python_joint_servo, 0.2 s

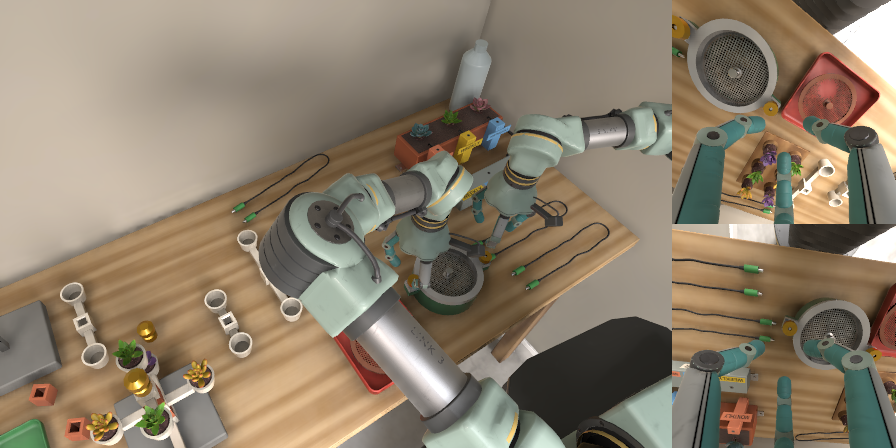R joints 93 26 -91 103 -123 109 147, 479 -85 149, 0 0 -100, 25 97 0, 51, tips 0 -33 147, 29 17 147, -29 17 147. L joints 112 26 -118 109 -99 79 -146, 461 110 149, 0 0 -100, -94 33 0, 50, tips 0 33 147, 28 -17 147, -29 -16 147. Torso joints 369. Base. Camera 94 461 918, 54 -27 -80, -41 -91 3
right.servo_j([1.616, 0.449, -1.588, 1.799, -2.153, 1.905, 2.559])
right.gripper.move(0.051)
right.move_thumb(0.000, -0.033, 0.147)
right.move_index(0.029, 0.017, 0.147)
right.move_middle(-0.029, 0.017, 0.147)
left.servo_j([1.959, 0.454, -2.066, 1.902, -1.722, 1.382, -2.554])
left.gripper.move(0.050)
left.move_thumb(0.000, 0.033, 0.147)
left.move_index(0.028, -0.017, 0.147)
left.move_middle(-0.029, -0.016, 0.147)
torso.move(0.369)
base.move(0.000, 0.000, 0.000)

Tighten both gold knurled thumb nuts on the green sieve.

right.servo_j([1.691, 0.442, -1.599, 1.707, -2.085, 1.922, 2.340])
right.gripper.move(0.050)
right.move_index(0.029, 0.017, 0.146)
left.servo_j([2.038, 0.542, -2.062, 1.962, -1.692, 1.439, -2.487])
